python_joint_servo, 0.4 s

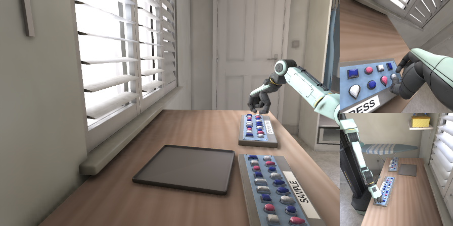R joints 50 21 101 2 -85 -3, 498 -449 40, 0 0 -100, 69 -72 1, 7, tips 22 36 129, 24 73 131, 8 52 83, -13 49 75. Torso joints 533. Base. Camera 534 831 333, 31 -93 -22, -95 -31 -3
arm.servo_j([0.864, 0.364, 1.763, 0.037, -1.478, -0.052])
arm.gripper.move(0.007)
arm.move_thumb(0.022, 0.036, 0.129)
arm.move_index(0.024, 0.073, 0.131)
arm.move_middle(0.008, 0.052, 0.083)
arm.move_ring(-0.013, 0.049, 0.075)
torso.move(0.533)
base.move(0.000, 0.000, 0.000)

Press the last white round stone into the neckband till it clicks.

arm.servo_j([0.863, 0.374, 1.745, 0.037, -1.469, -0.052])
arm.gripper.move(0.005)
arm.move_thumb(0.023, 0.038, 0.129)
arm.move_middle(0.008, 0.052, 0.089)
arm.move_ring(-0.013, 0.048, 0.079)
